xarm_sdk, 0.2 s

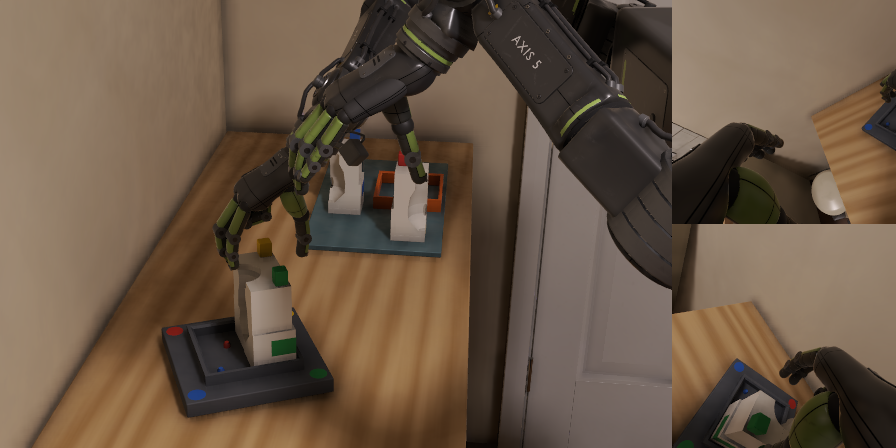R 563 -17 196, 2 -4 -100, 97 24 1, 77, tips 15 1 124, 24 93 126, 7 93 126, -10 41 60, -22 40 54. L 463 230 409, 0 0 -100, -100 0 0, 96, tips 15 12 123, 21 -106 124, 4 -106 125, -13 -107 122, -28 -104 102. Base. Camera 545 1204 823, -5 -90 -43, -100 6 0
right.set_servo_cartesian([563.0, -17.4, 195.9, 179.7, 2.2, 104.1])
right.set_gripper_position(685)
right.move_thumb(15.1, 0.8, 124.4)
right.move_index(24.1, 93.2, 125.6)
right.move_middle(6.7, 93.1, 125.6)
right.move_ring(-10.4, 41.5, 60.1)
right.move_little(-22.0, 40.4, 54.5)
left.set_servo_cartesian([463.5, 229.8, 409.2, 179.9, -0.1, -90.0])
left.set_gripper_position(850)
left.move_thumb(15.1, 12.0, 123.1)
left.move_index(21.1, -105.6, 124.2)
left.move_middle(4.0, -106.2, 125.3)
left.move_ring(-12.5, -106.9, 121.5)
left.move_little(-28.1, -104.4, 102.2)
base.move(0.0, 0.0, 0.0)

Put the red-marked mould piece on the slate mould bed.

right.set_servo_cartesian([561.9, -15.9, 217.9, 179.8, 0.7, 104.1])
right.set_gripper_position(662)
right.move_thumb(15.1, 1.6, 124.6)
right.move_index(24.1, 91.4, 125.8)
right.move_middle(6.7, 91.3, 125.8)
right.move_ring(-10.4, 41.5, 64.1)
right.move_little(-22.0, 40.4, 57.5)
left.set_servo_cartesian([463.8, 229.5, 409.0, 179.9, -0.1, -90.0])
base.move(-0.1, -0.2, 0.0)
